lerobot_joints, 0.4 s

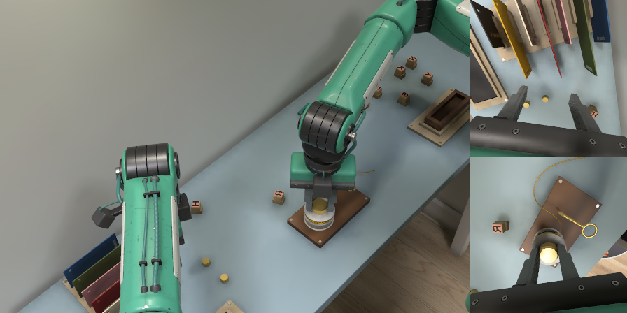R joints 92 15 -92 111 -89 88 -24, 449 38 859, 1 1 -100, -86 -50 -1, 29. L joints 99 49 -96 98 95 -89 100, 608 278 897, 1 0 -100, 78 -62 0, 67. Torso joints 506. Camera 131 640 1785, 42 -50 -76, -81 -58 -7
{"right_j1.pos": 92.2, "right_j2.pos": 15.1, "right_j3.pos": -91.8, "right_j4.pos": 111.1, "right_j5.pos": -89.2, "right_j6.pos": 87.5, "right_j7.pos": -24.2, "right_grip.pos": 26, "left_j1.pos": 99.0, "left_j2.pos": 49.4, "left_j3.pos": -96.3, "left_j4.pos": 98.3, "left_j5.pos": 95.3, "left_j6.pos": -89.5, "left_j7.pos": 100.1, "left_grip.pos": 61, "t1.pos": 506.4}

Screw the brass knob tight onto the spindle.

{"right_j1.pos": 91.9, "right_j2.pos": 15.1, "right_j3.pos": -91.6, "right_j4.pos": 111.1, "right_j5.pos": -89.4, "right_j6.pos": 87.6, "right_j7.pos": 27.6, "right_grip.pos": 13, "left_j1.pos": 99.0, "left_j2.pos": 49.4, "left_j3.pos": -96.3, "left_j4.pos": 98.3, "left_j5.pos": 95.3, "left_j6.pos": -89.5, "left_j7.pos": 100.0, "left_grip.pos": 61, "t1.pos": 506.7}
